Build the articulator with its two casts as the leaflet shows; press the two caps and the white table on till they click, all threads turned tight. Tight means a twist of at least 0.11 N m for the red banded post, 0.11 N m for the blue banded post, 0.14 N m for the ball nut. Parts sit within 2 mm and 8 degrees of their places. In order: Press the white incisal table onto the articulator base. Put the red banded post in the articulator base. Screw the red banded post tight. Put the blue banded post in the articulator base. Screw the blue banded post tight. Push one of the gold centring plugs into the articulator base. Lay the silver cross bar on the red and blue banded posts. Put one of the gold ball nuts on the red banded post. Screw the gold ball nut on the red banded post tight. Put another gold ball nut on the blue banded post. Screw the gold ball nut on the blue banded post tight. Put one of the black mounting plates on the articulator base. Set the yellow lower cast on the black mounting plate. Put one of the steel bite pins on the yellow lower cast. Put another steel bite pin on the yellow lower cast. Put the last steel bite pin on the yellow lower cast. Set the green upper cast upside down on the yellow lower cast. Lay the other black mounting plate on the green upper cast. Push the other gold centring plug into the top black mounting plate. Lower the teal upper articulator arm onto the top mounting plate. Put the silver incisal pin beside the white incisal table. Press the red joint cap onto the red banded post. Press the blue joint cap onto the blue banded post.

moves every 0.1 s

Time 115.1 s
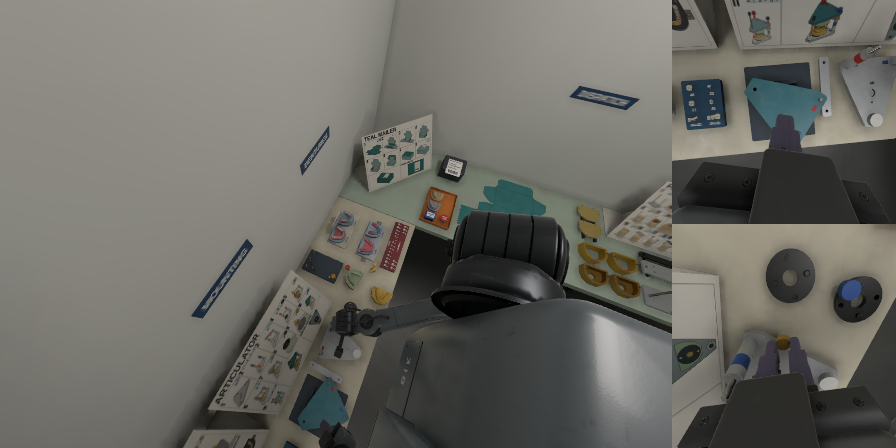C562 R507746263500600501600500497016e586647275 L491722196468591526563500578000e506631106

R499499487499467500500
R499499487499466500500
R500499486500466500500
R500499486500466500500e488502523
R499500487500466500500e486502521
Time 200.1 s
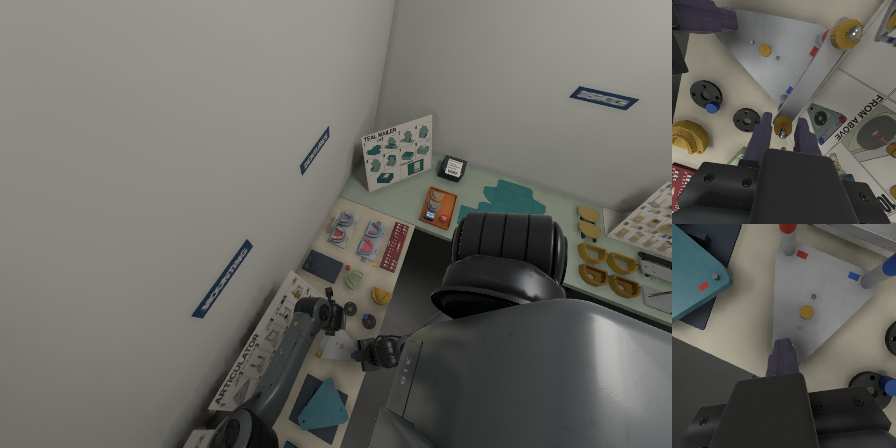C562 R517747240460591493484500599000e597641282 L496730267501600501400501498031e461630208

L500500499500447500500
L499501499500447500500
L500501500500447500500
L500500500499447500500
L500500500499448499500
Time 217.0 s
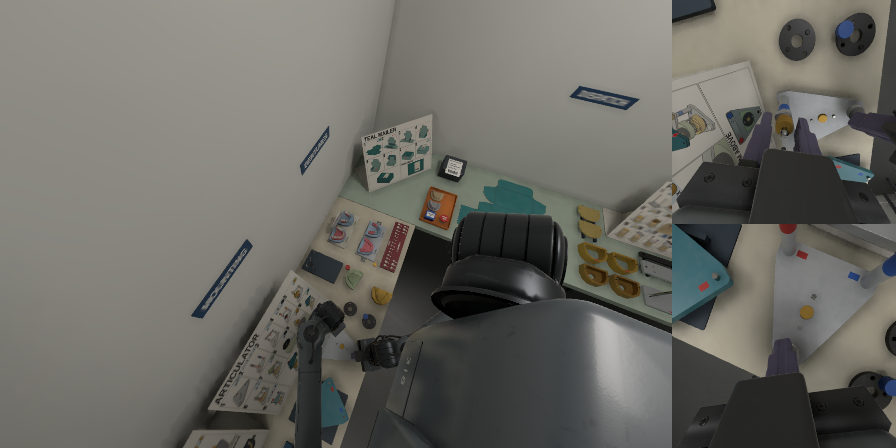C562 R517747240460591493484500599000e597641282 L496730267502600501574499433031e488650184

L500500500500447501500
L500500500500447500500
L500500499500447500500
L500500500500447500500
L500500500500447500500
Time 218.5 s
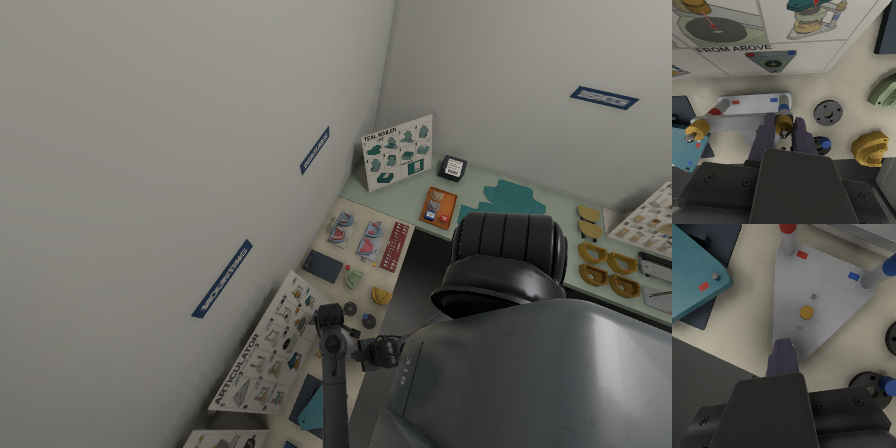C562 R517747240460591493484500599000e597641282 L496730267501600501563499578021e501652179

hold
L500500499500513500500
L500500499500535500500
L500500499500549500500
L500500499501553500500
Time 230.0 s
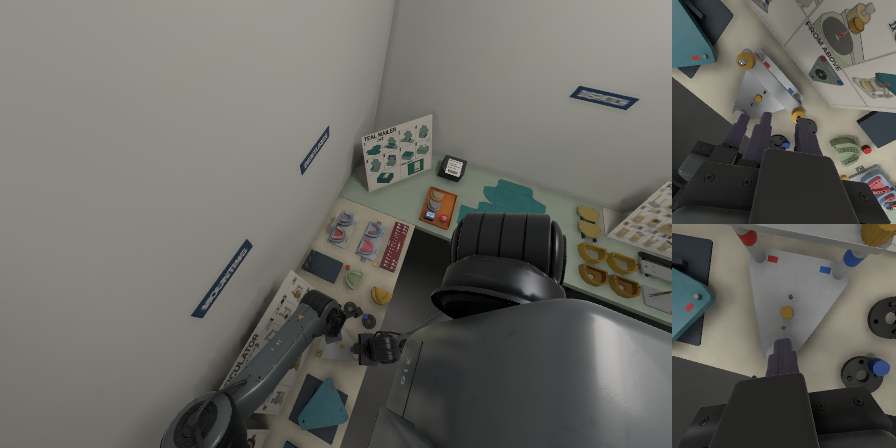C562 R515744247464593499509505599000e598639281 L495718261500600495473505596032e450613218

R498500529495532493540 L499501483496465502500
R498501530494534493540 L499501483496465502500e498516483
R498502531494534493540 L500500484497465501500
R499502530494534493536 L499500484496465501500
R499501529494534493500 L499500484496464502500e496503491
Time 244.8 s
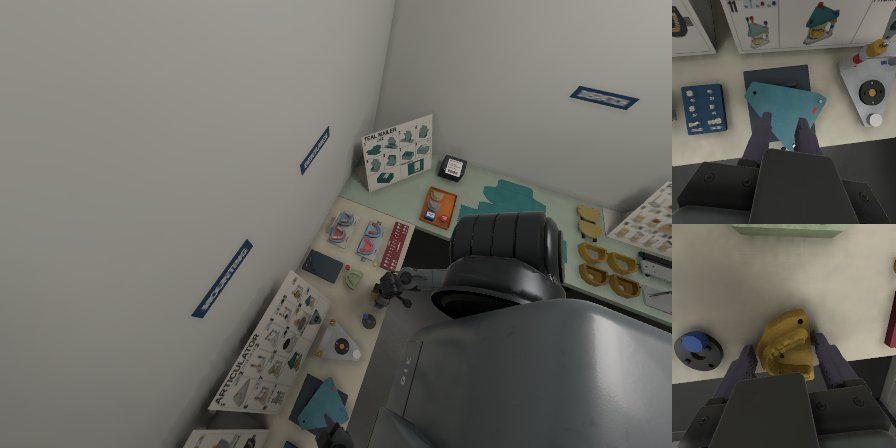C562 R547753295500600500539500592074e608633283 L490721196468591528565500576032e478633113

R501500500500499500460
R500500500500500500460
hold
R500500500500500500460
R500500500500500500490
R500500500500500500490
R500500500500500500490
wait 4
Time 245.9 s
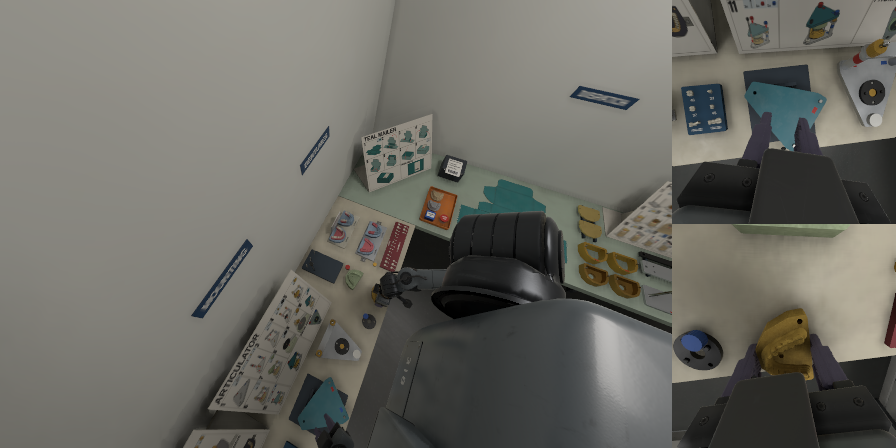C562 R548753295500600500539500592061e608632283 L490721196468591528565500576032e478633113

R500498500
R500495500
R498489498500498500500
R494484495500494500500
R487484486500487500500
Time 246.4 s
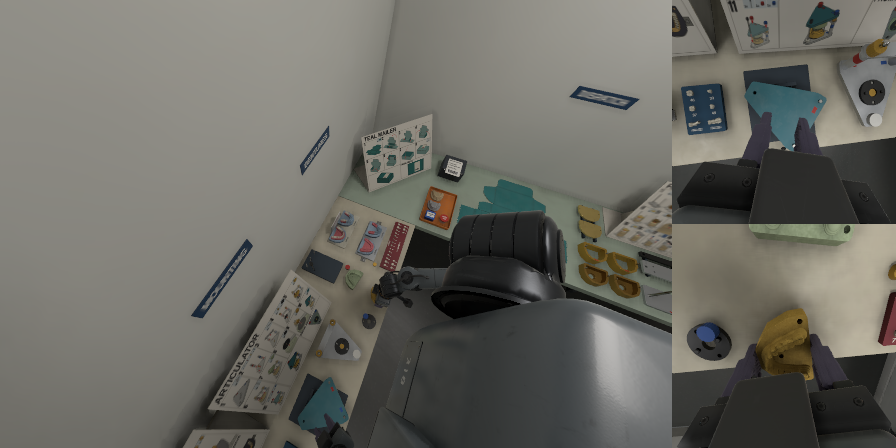C562 R546747293500600500532500595061e610631284 L490721196468591528565500576032e478633113

R480488477500479500500
R474492470500473500500
R470495467500469500500
R469496466500468500500
R469496466499468500500
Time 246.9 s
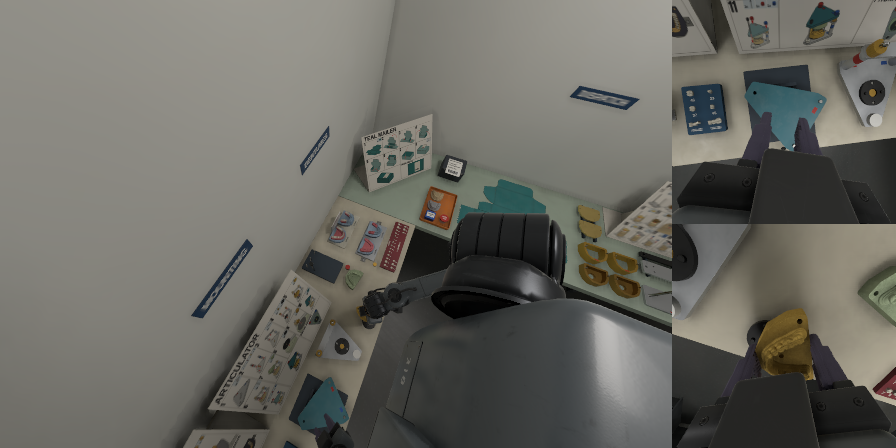C562 R530744275500600501478499597061e603635294 L490721196468591528565500576032e478633113

R470496465499468500500
R470496465500468500500
R469496466500468500500
R469496466500469500500
R471496467499470500500
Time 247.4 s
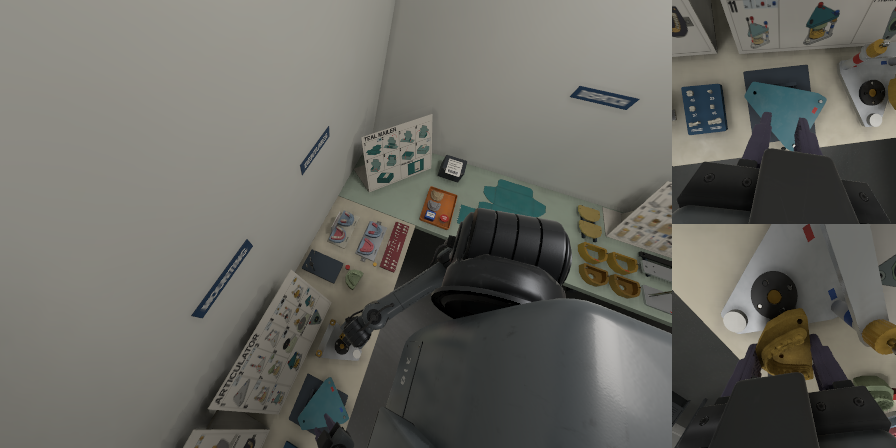C562 R514742256500600501425500566061e583644299 L490721196468591528565500576032e478633113

R473497469499472500500
R480501478500479500500
R487504486500487500500
R495503493500494500500
R498502498
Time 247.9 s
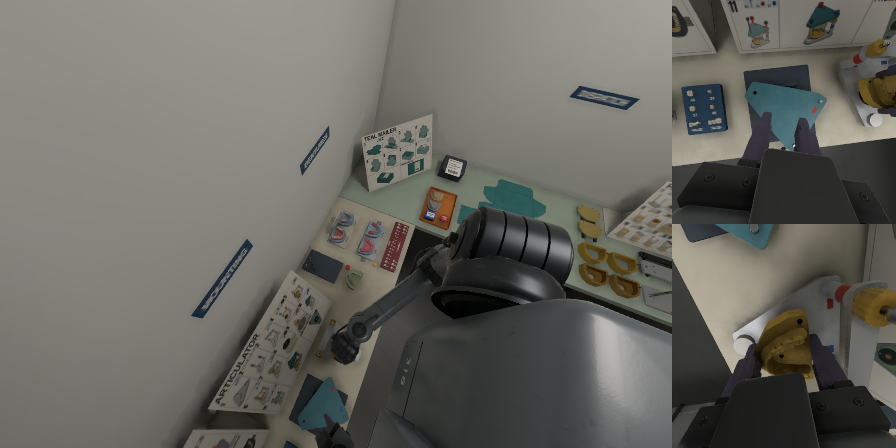C562 R506743247500600501409500542061e570649297 L490721196468591528565500576032e478633113

R500501500
hold
hold
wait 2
R500500500500499500500
hold
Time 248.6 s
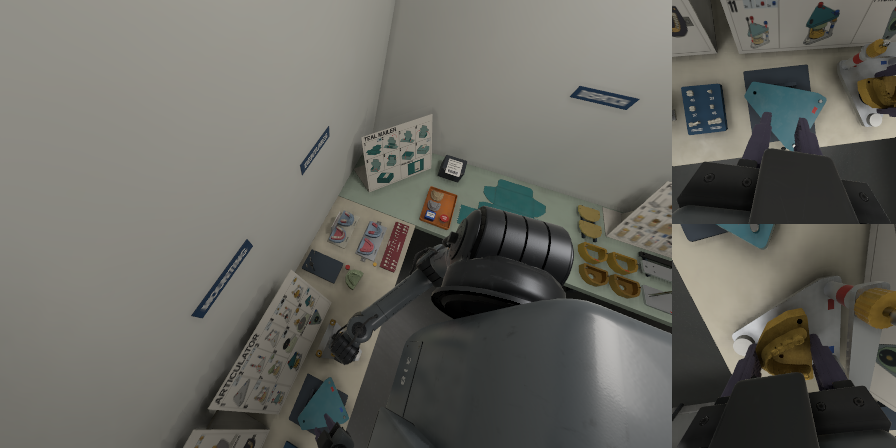C562 R506744247500600501409500542061e570649297 L490721196468591528565500576032e478633113

R500501501500500500500
R499502501
R499504500
R499505500
R500504500
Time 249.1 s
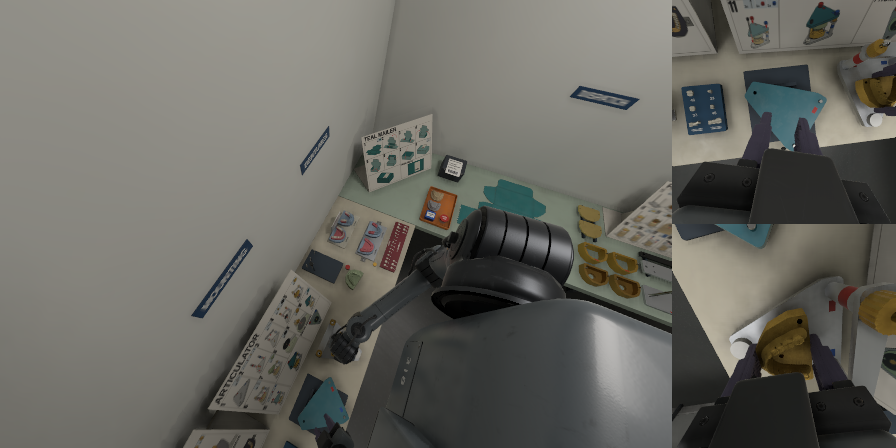C562 R506746247500600501409500542061e569649296 L490721196468591528565500576032e478633113

R500503501
R500502500
R500501500
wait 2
R500501500500500500511
hold
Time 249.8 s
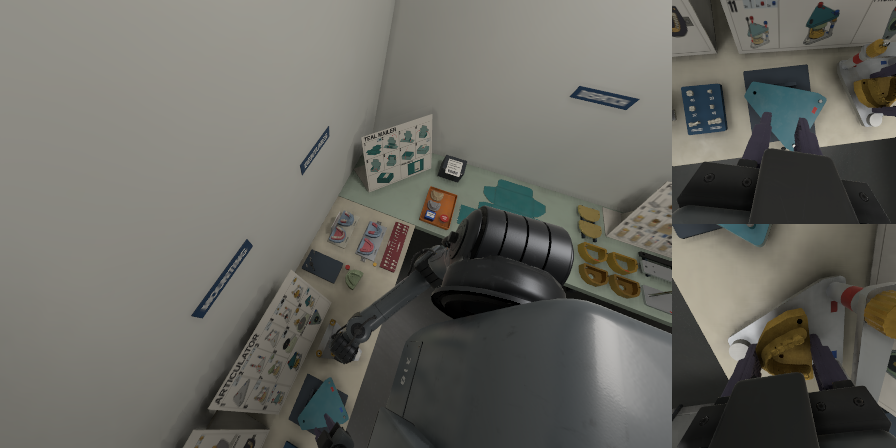C562 R506747247500600500409500542061e569649296 L490721196468591528565500576032e478633113

R500500500
hold
hold
hold
hold
R500497500
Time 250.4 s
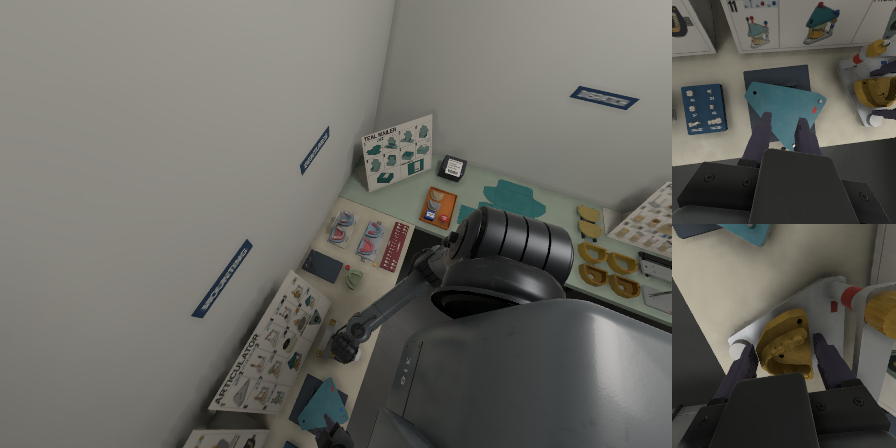C562 R506747247500600500409500542072e569649296 L490721196468591528565500576032e478633113

R500492500
R500484500
R500475500
R500465500
R499459501500501500460
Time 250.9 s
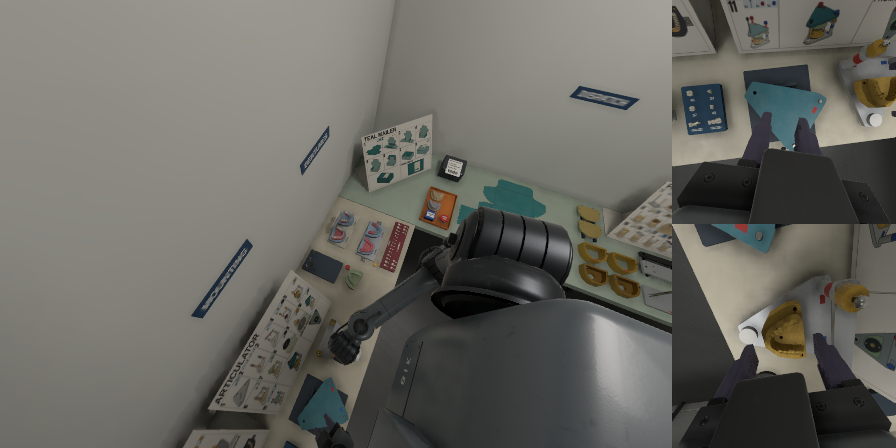C562 R506733248500600500409500542072e574648297 L490721196468591528565500576032e478633113

R498460507500502500460
R495466515499504500460
R490479528499507501500
R487491539499510502460
R484497547499512502461
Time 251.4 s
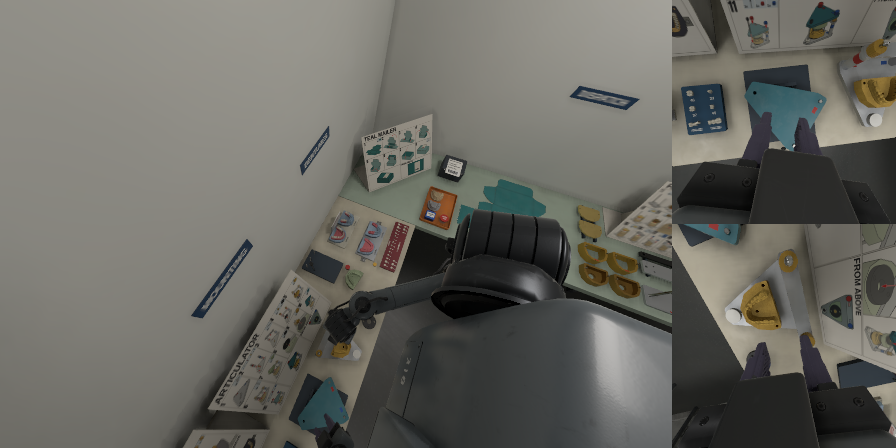C562 R501720262498600498415499553033e585646287 L490721196468591528565500576032e478633113

R484499550498513502500
R483500550498513503500
R483500550499513503500
R483500551499513503500
R483499551498513502500
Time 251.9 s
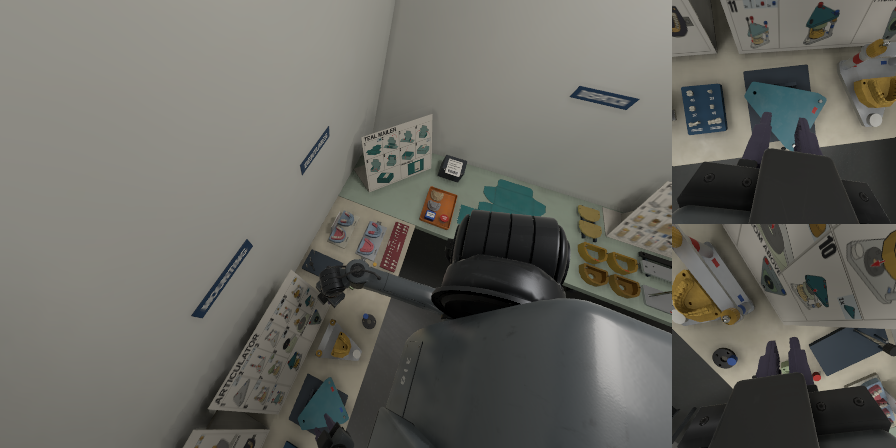C562 R492720290492600495432498573016e580649268 L490721196468591528565500576032e478633113

R483500550498513502500
R483500549499513503500
R483499550499513503500
R483499550498513502500
R482499550498513502500
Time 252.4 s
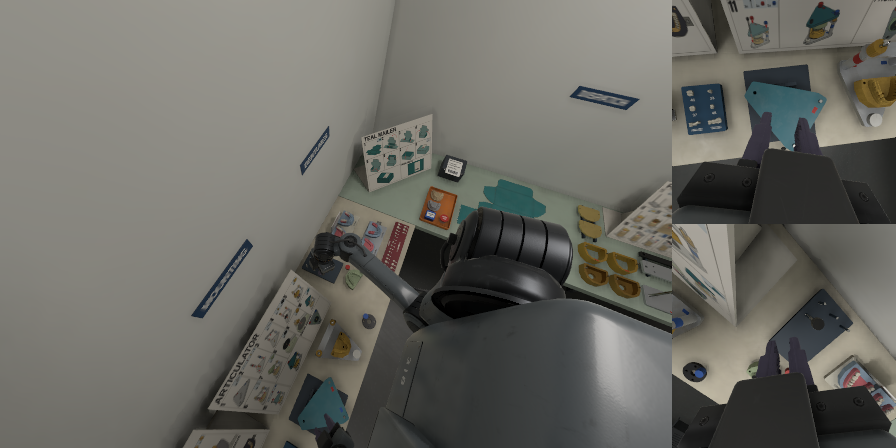C562 R481720318486599493452499588016e556653265 L488721197468591528565500576032e476633114

R483499551499513502500
R484500550499513502500
R485503547499512503500
R488512538499509502500
R492523526499507501500
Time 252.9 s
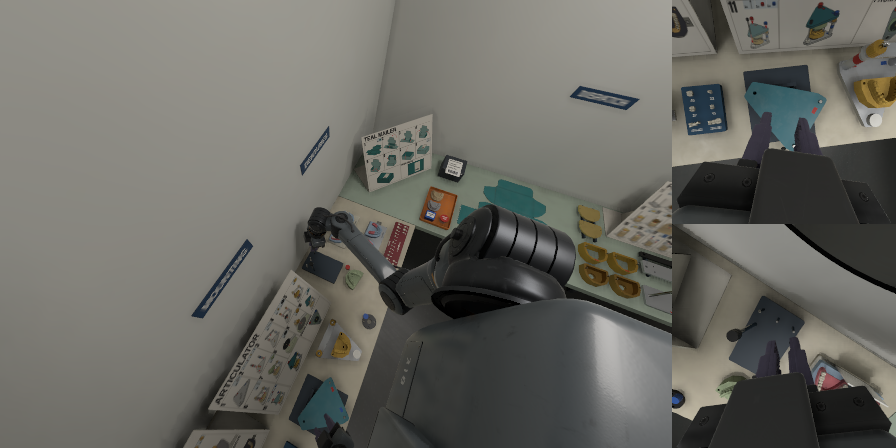C562 R474724342481598494471501596016e543653280 L490721196468591528565500576032e478633113

R495532514
R498535504
R501526500
R502514499501500500500
R501506499
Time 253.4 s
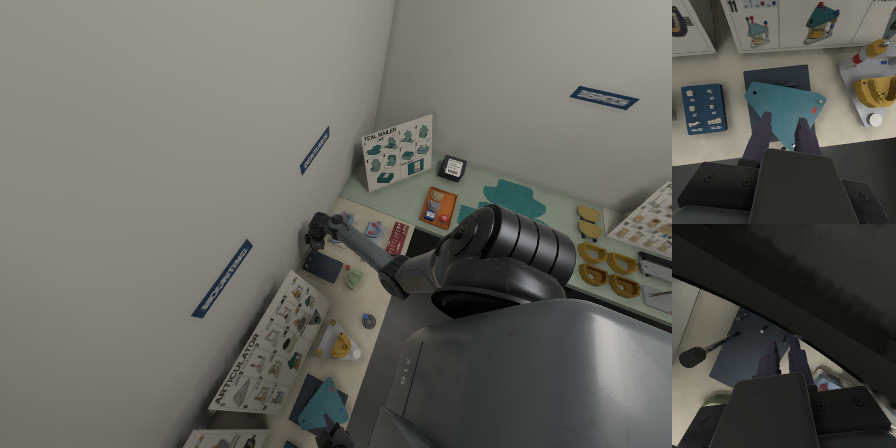C562 R473737344480598494474500596016e543652290 L490721196468591528565500576032e478633113

R500503499
hold
hold
R500502500
R500505500
R500510500
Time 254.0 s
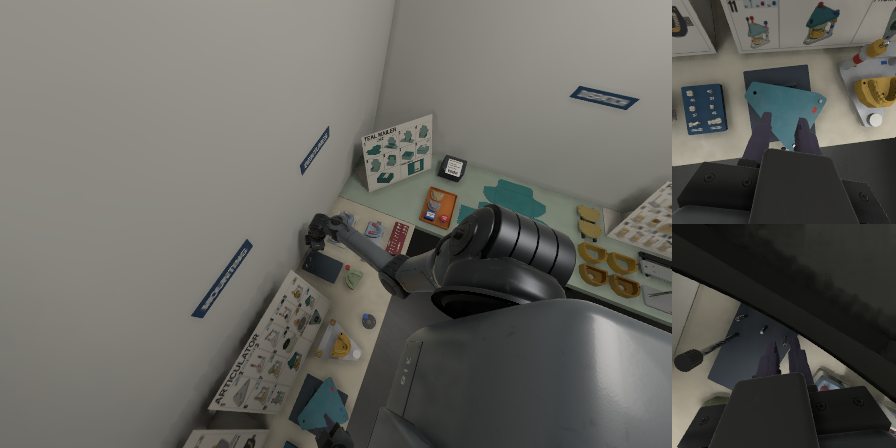C562 R473739344480598495474500596016e543652290 L490721196468591528565500576032e478633113

R500514500
R500514499
R499512499
R499509500
hold
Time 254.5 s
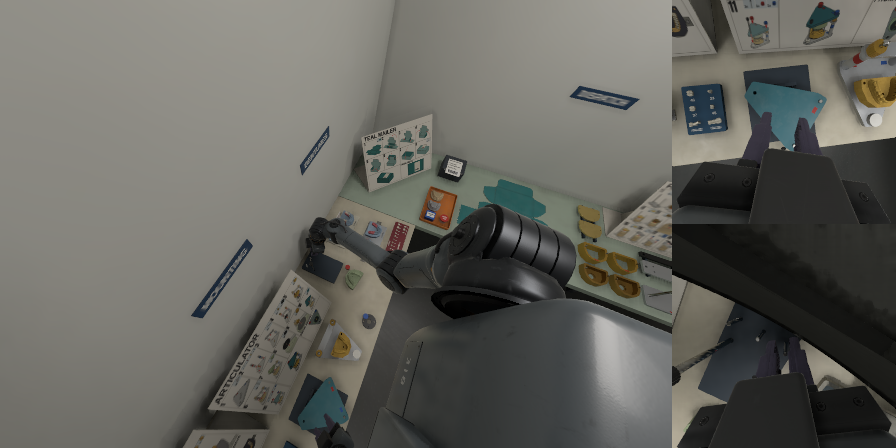C562 R473746344480598494474500596016e542651293 L490721196468591528565500576032e478633113

R501501500
R501501500500500500484
hold
hold
hold
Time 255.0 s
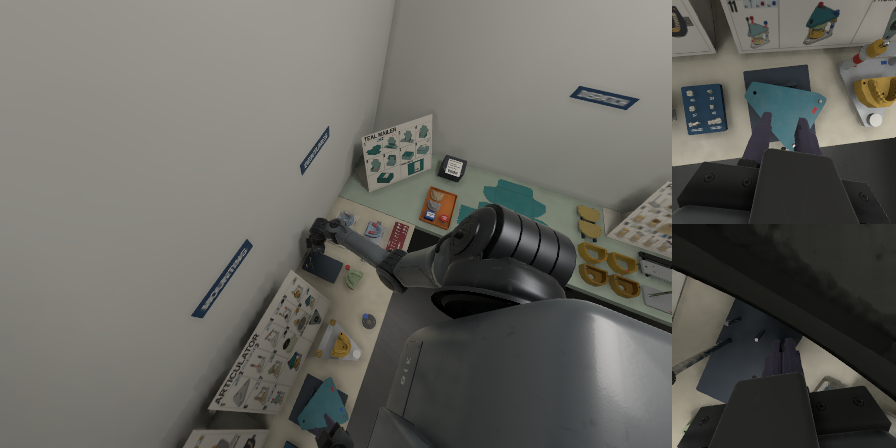C562 R473746344480598494474500596004e542651294 L490721196468591528565500576032e478633113

hold
hold
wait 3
Re504499506
Re507498513
R500500500e507497516
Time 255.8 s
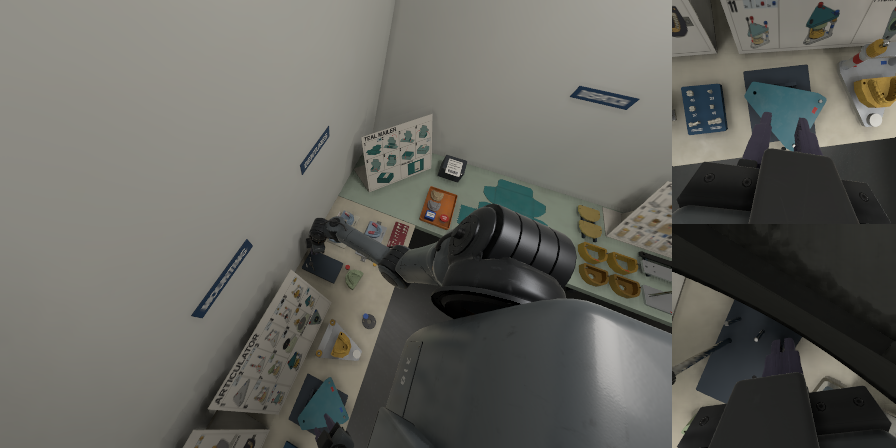C562 R473746344480598495474500596003e543650296 L490721196468591528565500576032e478633113

R500499500e506497513
R500498500e503498506
R500495499
R500491500
R500487500
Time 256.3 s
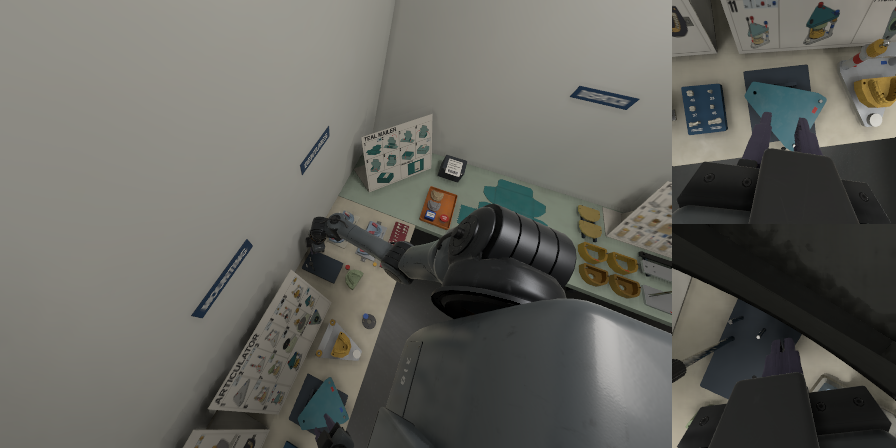C562 R473743344480598495474500596003e546650299 L490721196468591528565500576032e478633113

R500483500
R499478500
R499471500
R500462499
R501456498
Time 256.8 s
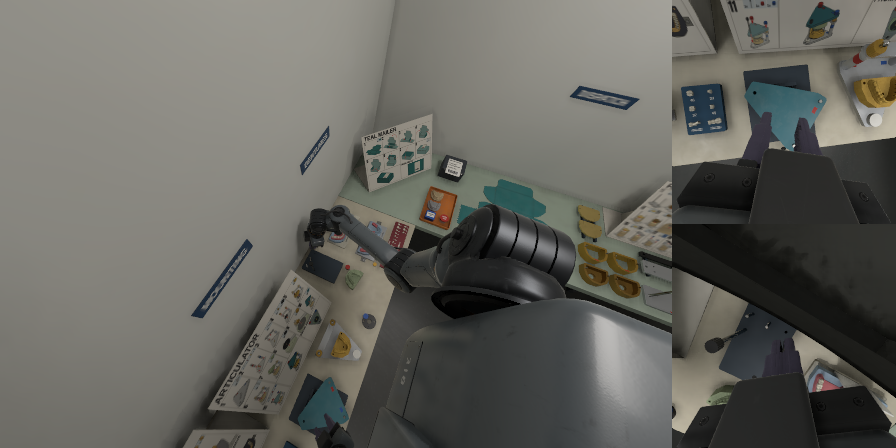C562 R473726344480598495474500596003e547651294 L490721196468591528565500576032e478633113

R504459492499501500500
R509470480
R515483468500502500500
R521493458500503499500
R524499453500503499500
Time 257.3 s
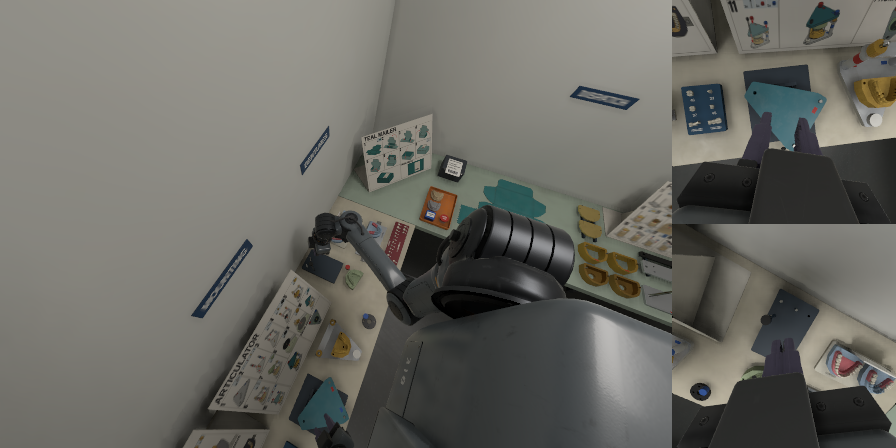C562 R481714328480598496478500597003e547653274 L490721196468591528565500576032e478633113

R523501452499503500500
R523501452499503500500
R523501452500503500500
R524501452500503500500
R524501452499503500500
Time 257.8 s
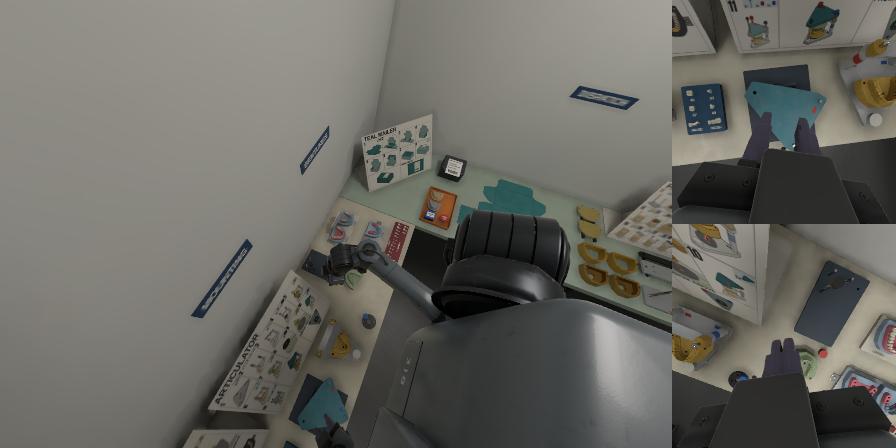C562 R494714302480598497484500599003e572649260 L489721197468591528565500576032e476633114

R522500453499503501500
R522500453500503501500
R522500452500503500500
R521500451500503500500
R514500451500503501500
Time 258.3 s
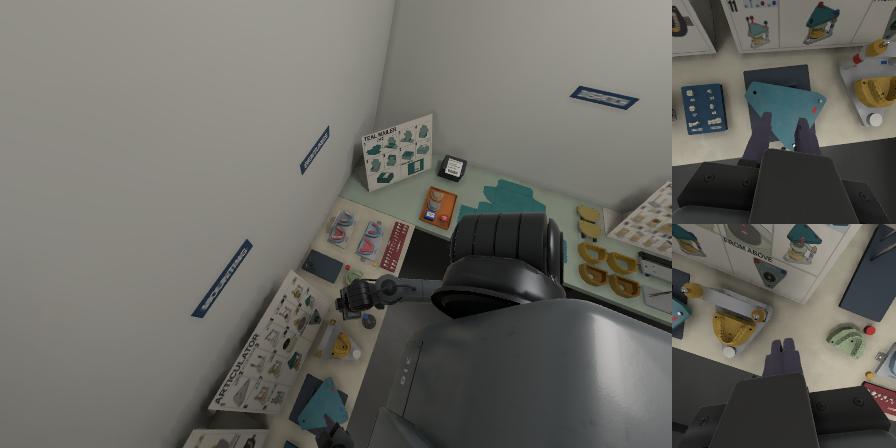C562 R505714276480598498490500600003e602637276 L489721197468591528565500576032e476633114

R502500452499502501500
R491501452499501500500
R483501452
R481502455
R482505457
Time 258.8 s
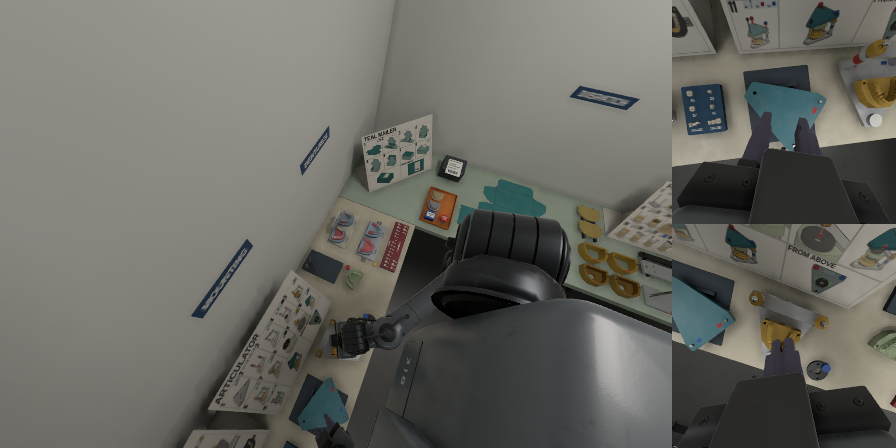C562 R500715250479598498491500600003e588643295 L490721196468591528565500576032e478633113

R485514465
R490527478
R496534489
R500533496
R500525499
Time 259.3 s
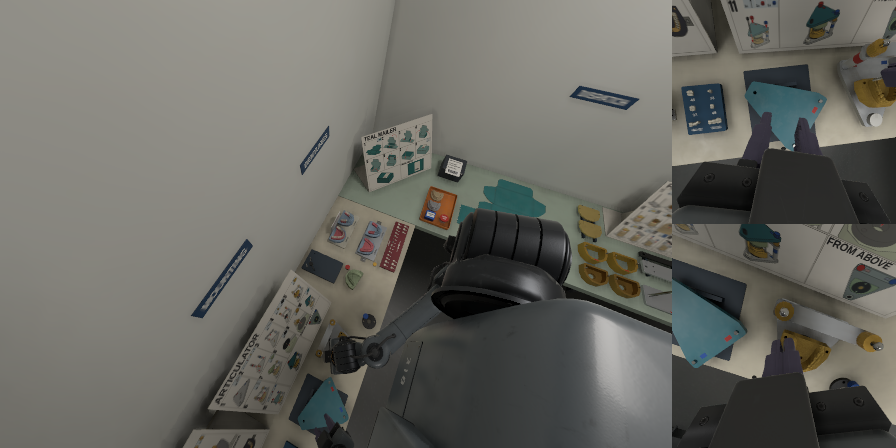C562 R495730242480598498491500600003e579648286 L489721197468591528565500576032e476633114

R501513500
R501505501
R500502501
hold
hold
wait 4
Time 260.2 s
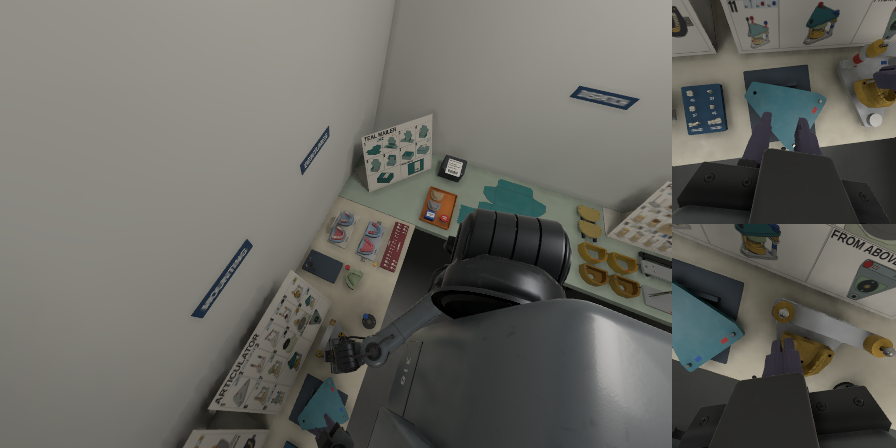C562 R496733241480598498491500600003e580649284 L490721196468591528565500576032e478633113

R500502500
R500504500
R501505500
R501505500
R500505500
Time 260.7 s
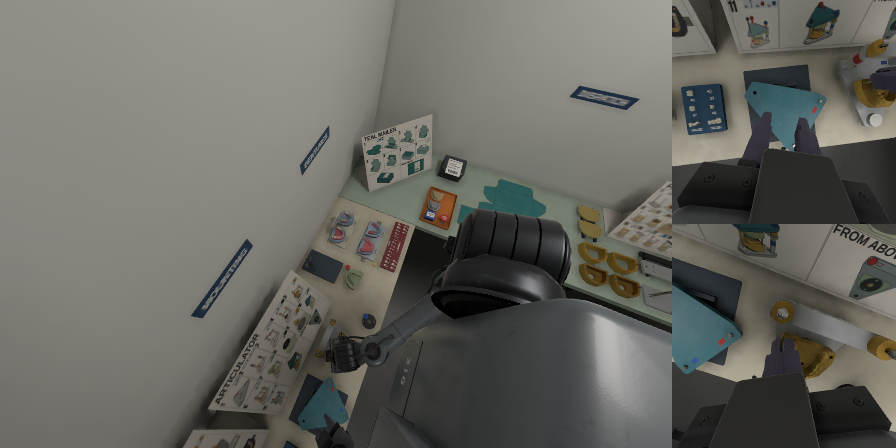C562 R496735241480598498491500600003e580649284 L490721196468591528565500576032e478633113

R500505499
R500504500501500501500
R500502500
R500501500500500500500
hold
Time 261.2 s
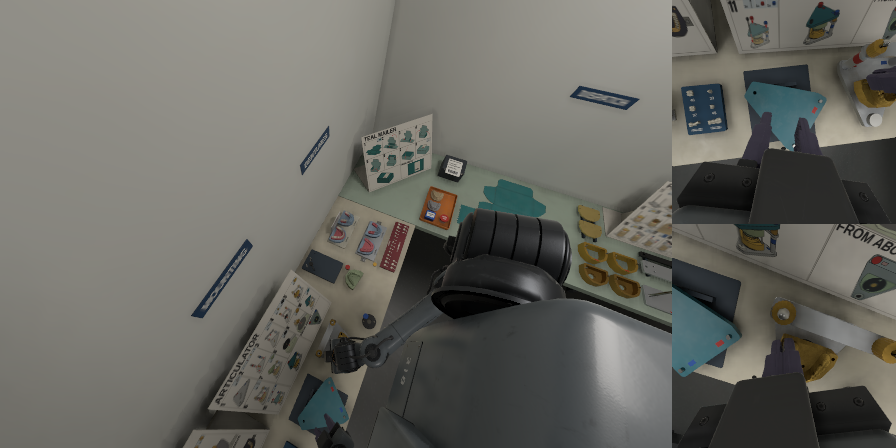C562 R496737241479598498491500600003e580649283 L490721196468591528565500576032e478633113

hold
R500500500500500500511
hold
hold
hold
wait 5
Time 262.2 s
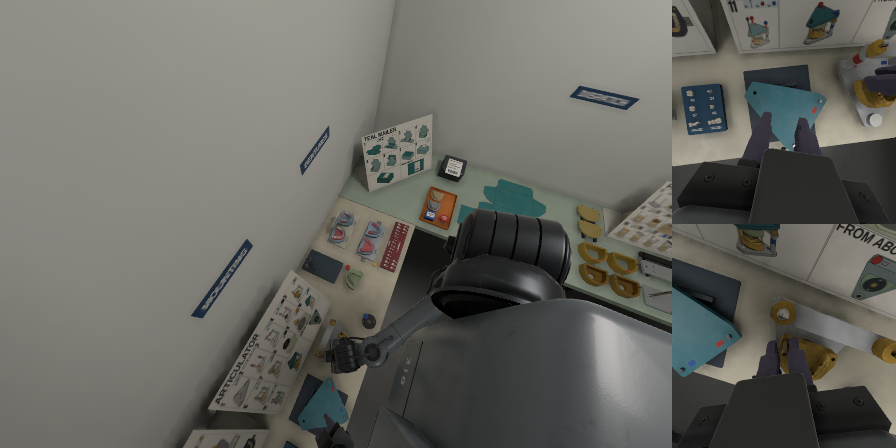C562 R496737241479598498491500600014e580649283 L490721196468591528565500576032e478633113

R500497500
R500491500
R500480500
R500469501
R501461503
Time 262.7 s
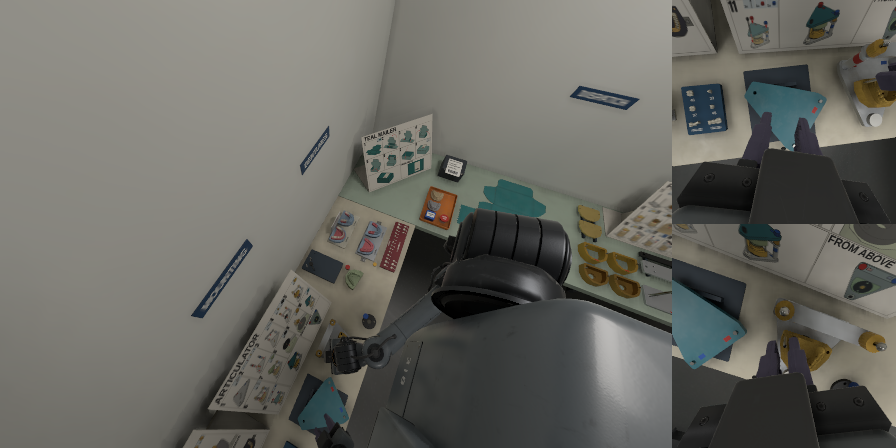C562 R496728241479598498491500600014e580648287 L490721196468591528565500576032e478633113

R503460507
R509470519
R512483531
R511493539500498500500
R504498544499496501500
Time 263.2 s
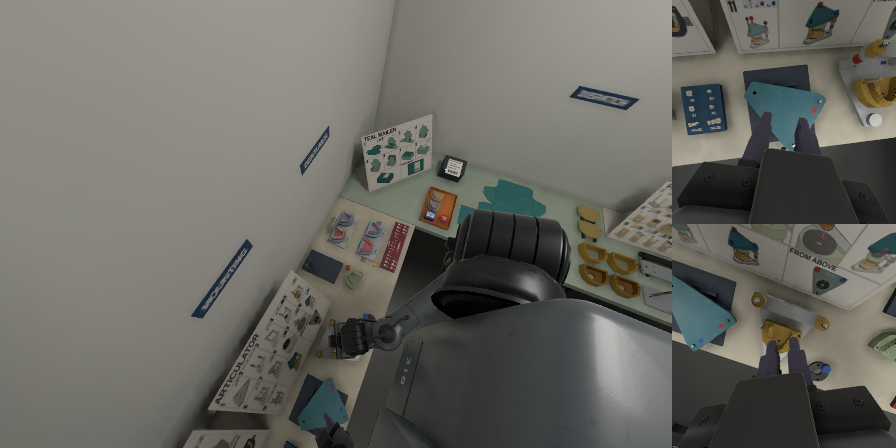C562 R500714254479598498490500599014e591643294 L490721196468591528565500576032e478633113

R495500545499495502500
R487500546500493503500
R481500548500492503500
R481500550500491502500
R480500549499491502500
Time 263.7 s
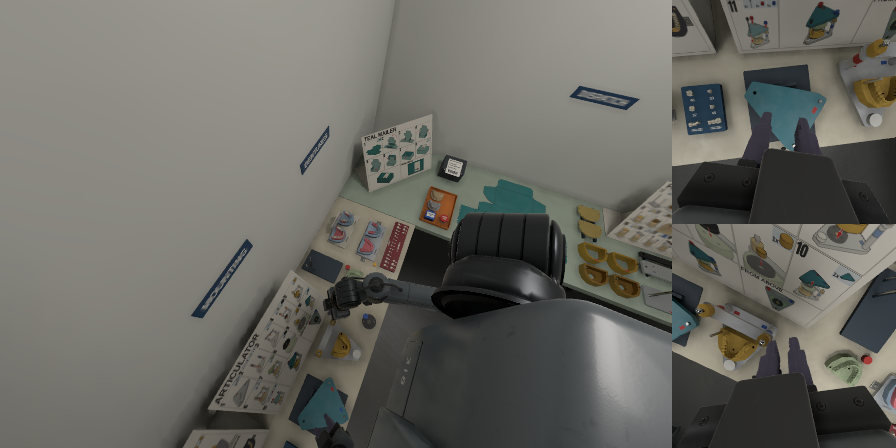C562 R493714279475597493476501597014e592643264 L490721196468591528565500576032e478633113

R480500549499491503500
R480500548499491503500
R480500549499491502500
R479499549499490502500
R479499548499490503500e448508540
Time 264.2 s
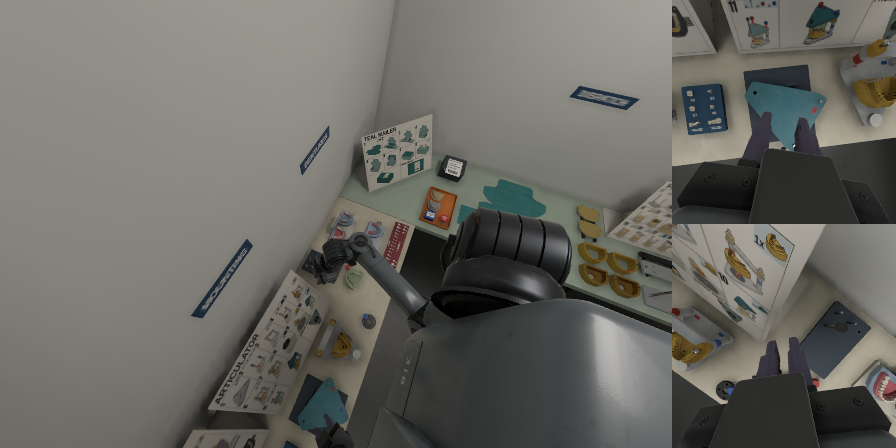C562 R482714306472595486459501591014e556652261 L490721196468591528565500576032e478633113

R480499549500491503500e459503547
R481500550500491502500e453497537
R481503545499492502500e457493530
R482508537499493502500e474493529
R489521528500494501500e500498529
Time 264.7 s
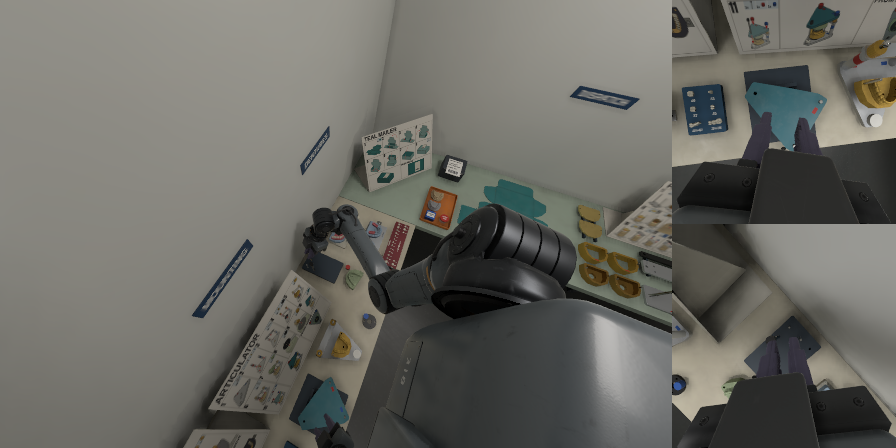C562 R471716331469593479445501583014e534651282 L490721196468591528565500576032e478633113

R494535516e520501528
R499543506e524500523
R502543501501500500500e516499517
R502532500
R502518501
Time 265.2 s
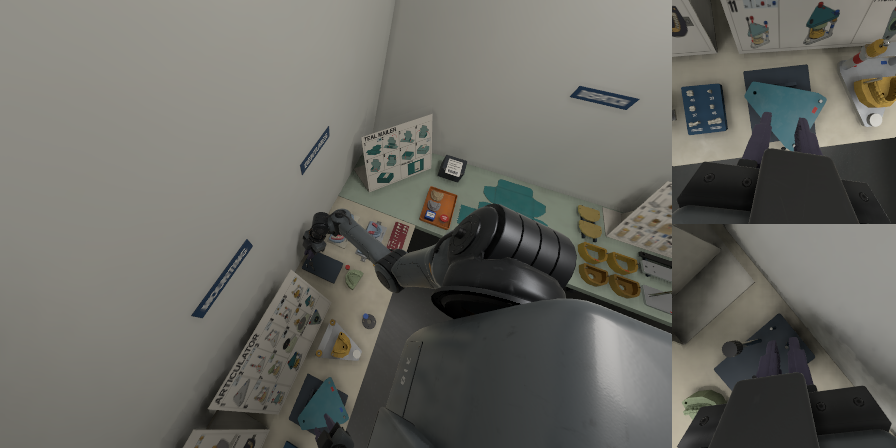C562 R469735335470593477442501581014e541650294 L490721196468591528565500576032e478633113

R502508500 L500500500
R502504500
hold
hold
hold
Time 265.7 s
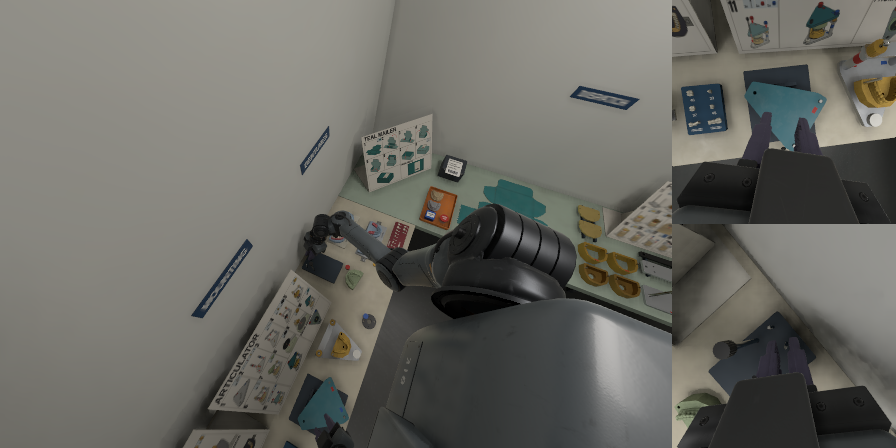C562 R469738335470593478442500582014e541650295 L490721196468591528565500576032e478633113

R500502499
R499505499
R499510500
R499513501
R500514500
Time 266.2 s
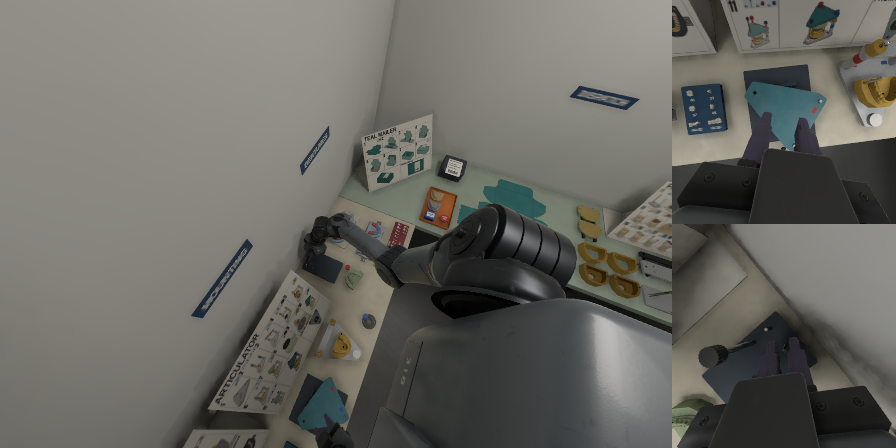C562 R469742335470593478442500582014e541650297 L490721196468591528565500576032e478633113

R500512499
R500508500
R500504501
hold
hold
R500500500500500500485
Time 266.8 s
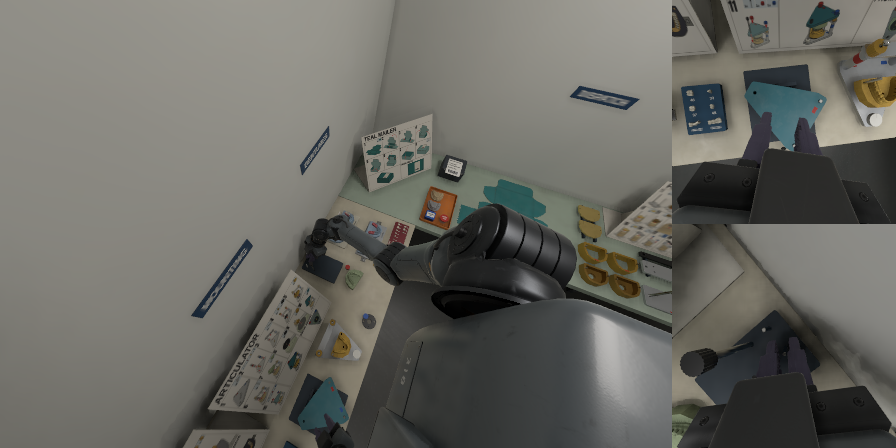C562 R469746335470593478442500582014e540649298 L490721196468591528565500576032e478633113

hold
hold
hold
hold
hold
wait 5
